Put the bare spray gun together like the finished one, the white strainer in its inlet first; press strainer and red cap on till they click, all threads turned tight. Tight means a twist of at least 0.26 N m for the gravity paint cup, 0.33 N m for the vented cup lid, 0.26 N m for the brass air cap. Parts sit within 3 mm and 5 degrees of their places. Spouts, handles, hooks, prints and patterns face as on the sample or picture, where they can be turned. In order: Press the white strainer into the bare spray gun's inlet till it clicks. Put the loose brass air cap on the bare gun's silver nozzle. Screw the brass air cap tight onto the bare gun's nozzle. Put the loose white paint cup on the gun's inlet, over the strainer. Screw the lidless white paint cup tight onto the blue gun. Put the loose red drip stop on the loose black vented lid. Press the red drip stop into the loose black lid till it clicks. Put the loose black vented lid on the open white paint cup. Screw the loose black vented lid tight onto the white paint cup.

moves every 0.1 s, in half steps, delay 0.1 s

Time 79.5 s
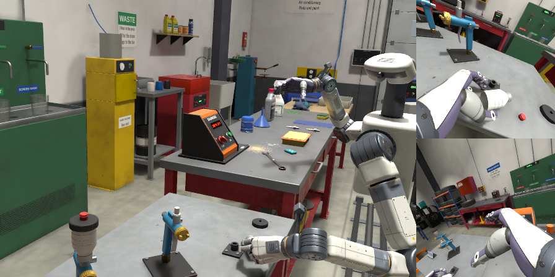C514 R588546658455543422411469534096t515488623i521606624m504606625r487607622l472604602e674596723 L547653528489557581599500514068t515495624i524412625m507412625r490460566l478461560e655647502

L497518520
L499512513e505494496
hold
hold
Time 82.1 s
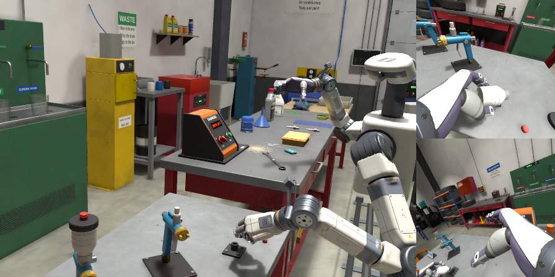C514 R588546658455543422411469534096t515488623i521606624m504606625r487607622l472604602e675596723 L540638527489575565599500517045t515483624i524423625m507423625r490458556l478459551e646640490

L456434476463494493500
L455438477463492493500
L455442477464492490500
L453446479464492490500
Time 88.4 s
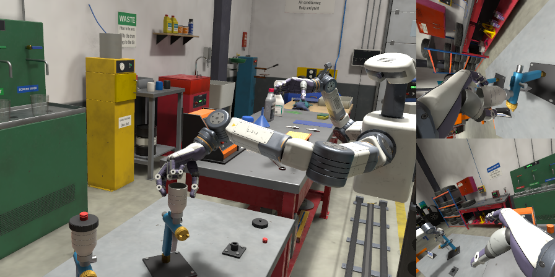C514 R588546658455543422411469534096t515488623i521606624m504606625r487607622l472604602e675596723 L486600501498585447600500496064t515492625i524414625m507414625r490460565l478461558e579568478

L500492494534502500500l501500501
L500492494533500498500
L500492496533500498500
L500492496532500500500
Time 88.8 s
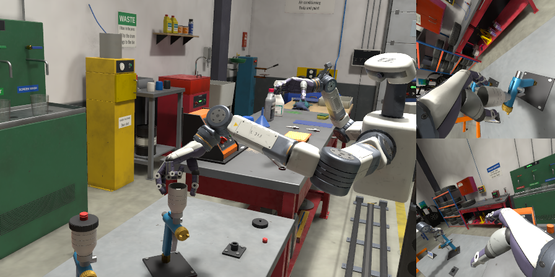C514 R588546658455543422411469534096t515488623i521606624m504606625r487607622l472604602e674596723 L486598500499595468600500495064t515493625i524414625m507414625r490459566l479461559e582571475

L500492494532500500500t500495500i500506500m500506500
L499494492533500498500t500489500i500512500m500512500
L498494494532502499500t500489500i500512500m500512500
L499496496521508498500t500490500i499505500m500505500
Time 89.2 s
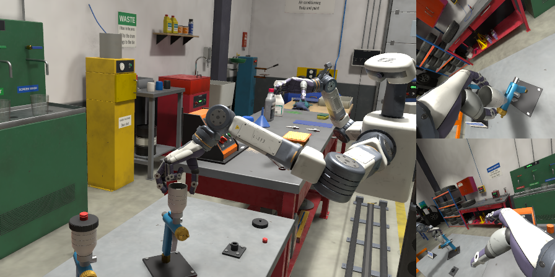C514 R588546658455543422411469534096t515488623i521606624m504606625r487607622l472604602e675596723 L486597500500600491600500496054t515488625i524419625m507419625r490459566l479461559e584574474

L500498500508520499500t500499499
L503498501500540500500t500490498i499505499m500505498r500500498l500500499
L501498502498560501500t501482496i499510498m500509497r500500497l500500497
L500498500500582500500t501481497i499511498m500510497
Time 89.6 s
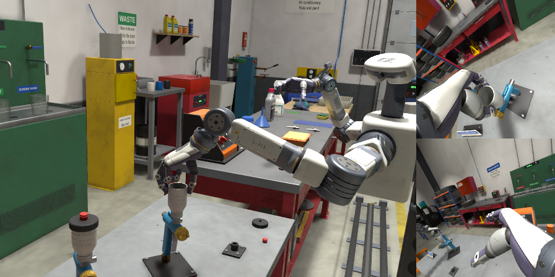C514 R588546658455543422411469534096t515488623i521606624m504606625r487607622l472604602e674596723 L486597500500600500597500476046t515484624i523423626m506423625r490459565l479461559e584575474

L500498500500596500500t501479496i499513498m500512497r500500497
L500498500501592502500r500500497l501499498e459448533
L500498500501578502500t500483497i499510499m500510498
L501498502500556500500t500493499i500504499m500503499r500500501l501500500
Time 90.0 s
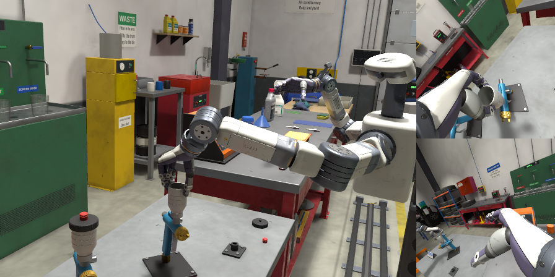C514 R588546658455543422411469534096t515488623i521606624m504606625r487607622l472604602e675596723 L486597500500600500570500429044t516483624i524424625m506424625r490460562l479460556e579567477

L501498502500536500500t500501500i500499500m500499500l500501501
L503498501500518500500t500503500i500497500m500496500
L502498499t500504500i500495500m500495500
L502498499500494500500t499507500i500491500m500491500r500500502l500500502
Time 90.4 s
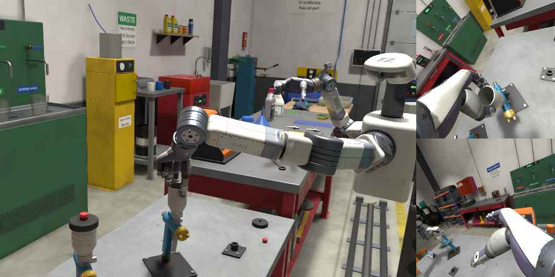C514 R587546658455543422411469534096t515488623i521606624m504606625r487607622l472604602e674596723 L486597500500600500547500412049t516486624i524422625m506422625r490460562l479461556e573562483

L500500500500482500500i500494500m500494500
L499502498500460500500t500503500r500500502
L501502497500440500500t500501500r500500502l500500502
L502502499500420500500
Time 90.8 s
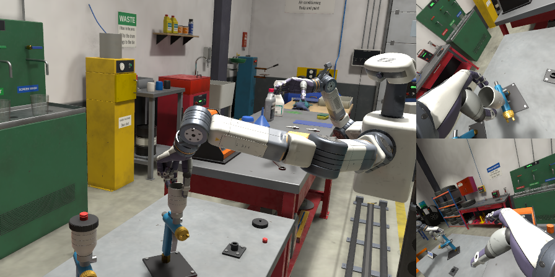C514 R588546658455543422411469534096t515488623i521606624m504606625r487607622l472604602e675596723 L486597500500600500563500422062t515492624i524415626m506415625r490460565l478461558e579567478

L501500502500406500500
L499498503500396500500
L499498503500390500500
L500500500500388500500
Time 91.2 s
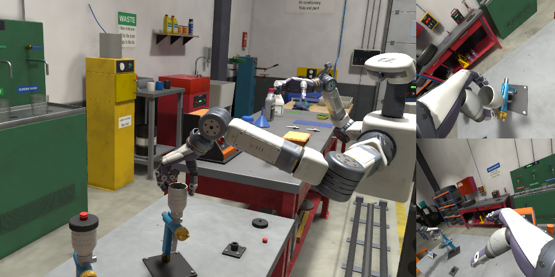C514 R588546658455543422411469534096t515488623i521606624m504606625r487607622l472604602e675596723 L486596500501600500597499478062t515492624i524415626m506415625r490460566l478461559e584575473

L500500500500388500500
L498500501498386501500
L498500501498386501500e456434541
L498500501500384500500
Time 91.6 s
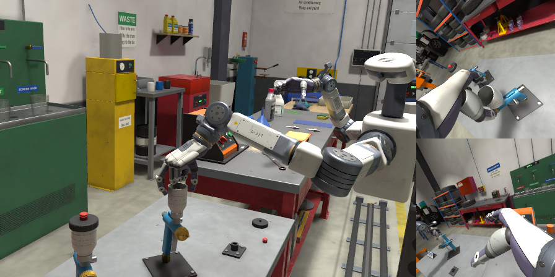C514 R588546658455543422411469534096t515488623i521606624m504606625r487607622l472604602e675596723 L486597500500600500584500554062t515492624i524415626m506415625r490460566l478461559e579566478

L498502501500384500500
L498500501499384498500
L499502503499384498500e433426609
L499500503499396498500e445434613
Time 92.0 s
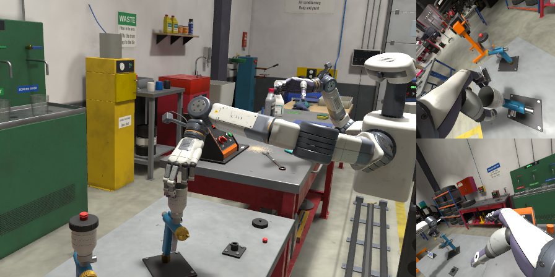C514 R588546658455543422411469534096t515488623i521606624m504606625r487607622l472604602e675596723 L486597500500600500528500596062t515492624i524415626m506415625r490460566l478461559e569555490

L500496500500412500500t500498500i500501500m500501500e452456604
L500496500500436500500t500488500i500512500m500512500e463482583
L499498498500460500500t500488500e475494557
L499500498500486500500t500498500i500503500m500504500
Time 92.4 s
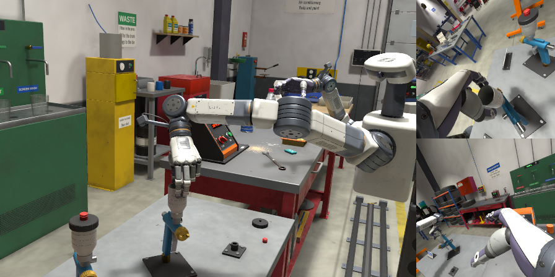C514 R588546658455543422411469534096t515488623i521606624m504606625r487607622l472604602e675596723 L486596500500600500463500593051t515486624i524421626m506421626r490460566l478461559e558546513

L500500500500508500500t500497499i499500499m500500499r500500499
L501500502500532500500t502488498i499503499m500503498r500500497l501500498
L500500500500554500500t502480497i499509499m500508498
L500500500500576500500r500500497l501499497
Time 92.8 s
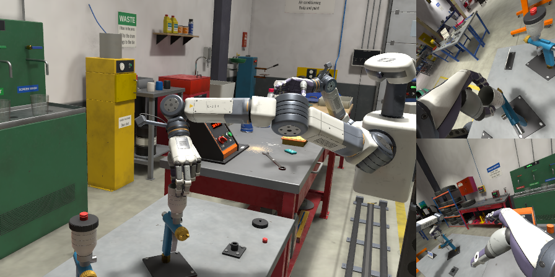C514 R588546658455543422411469534096t515488623i521606624m504606625r487607622l472604602e675596723 L486596500500600500468500595047t515483624i523421625m506421625r490460565l478461559e560544511

L501500497500598500500t501480496i499513498m500512497r500500497
L501500497500610500500i499513498m500513497l501500498
L499500498500614500500t500479496r500500497l500500498
L500500500500614500500m500511497l500500498
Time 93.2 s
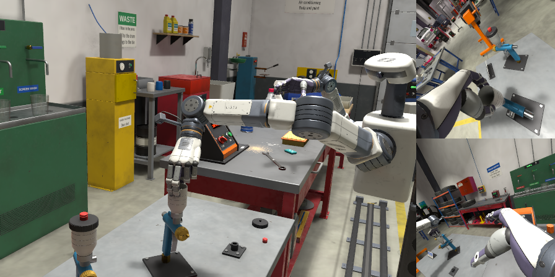C514 R588546658455543422411469534096t515488623i521606624m504606625r487607622l472604602e675596723 L486597500500600500540500592045t516482624i524423625m506423625r490460561l479460555e575547488

L500500500501616502500
L500500500501614502500r500499497l500499498
L500500500500610500500
L500500500500610500500
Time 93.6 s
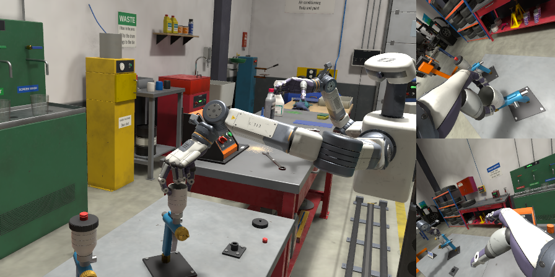C514 R588546658455543422411469534096t515488623i521606624m504606625r487607622l472604602e675596723 L486597500500600501590500543045t515482624i524423625m506423625r490460559l479460554e583564475

L500500500500610500500t501478495r500499499l500499498
L502502499498608501500
L502502499498604501500e497436508
L502502499500596500500r499499499
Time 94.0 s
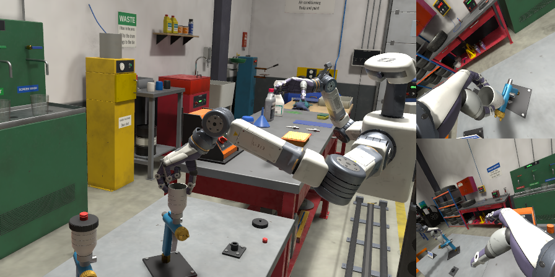C514 R588546658455543422411469534096t515488623i521606624m504606625r487607622l472604602e675596723 L486597500501600500591500460044t514482624i524423625m506423625r490458557l478458551e584570474

L500500500500586500500
L500500500500574500500t502484497i499509499m500509498
L498500501501554502500t500495500i500503500m500503500r501500500
L499500503501534502500t500501500i500499500m500499500
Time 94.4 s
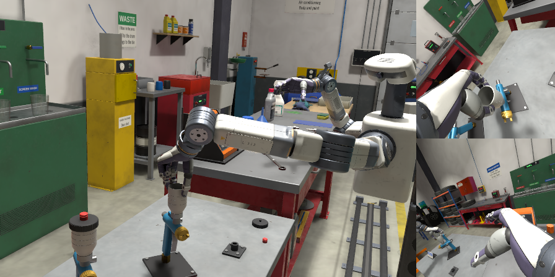C514 R588546658455543422411469534096t515488623i521606624m504606625r487607622l472604602e674596723 L486597500500600500555500417045t515482624i524423625m506423625r490458556l478458551e576557483

L501500502500516500500t499503500i500497500m500496500
Lt499504500i500495500m500494500
Lt500509500i500492500m500491500r500502503l500502504
Li500495500m500495500r499502506l500501503
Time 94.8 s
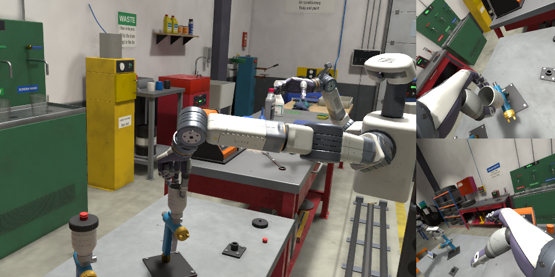C514 R588546658455543422411469534096t515488623i521606624m504606625r487607622l472604602e674596723 L486597500500600500546500411052t514486624i524420626m506419625r491458556l478458551e574556485

Lt501504500m500498500r499501505l501502506
Lr500500503l500501503
L500500500500496500500r500500502l500500503
L500500500500488500500r500500502l500500502
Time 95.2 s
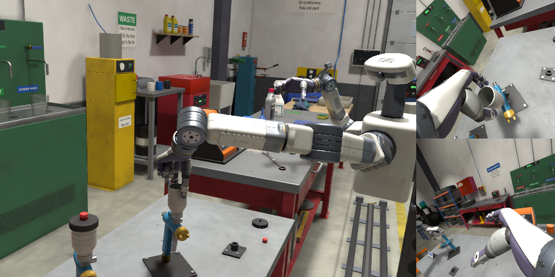C514 R588546658455543422411469534096t515488623i521606624m504606625r487607622l472604602e674596723 L486597500500600500546500411063t515492625i524415626m506414625r490459562l478461556e574556485

L501500497500470500500r500500502
L503502497499450498500r500500502l501500502
L502500499500434500500r500500502
L501500502498422501500r500500502l500500501
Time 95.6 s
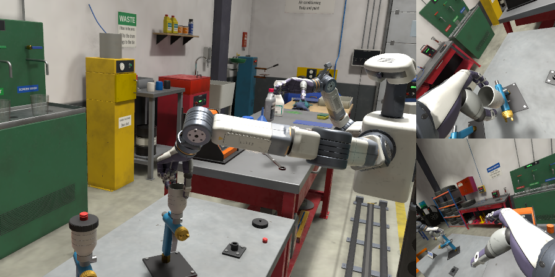C514 R588546658455543422411469534096t515488623i521606624m504606625r487607622l472604602e674596723 L486597500501600500568499426063t515492625i524415626m506414625r490460564l479460559e581562477

L499500503500416500500
L497500503500406500500
L496498501498398501500
Re500502500 L497496499498394501500e500482500
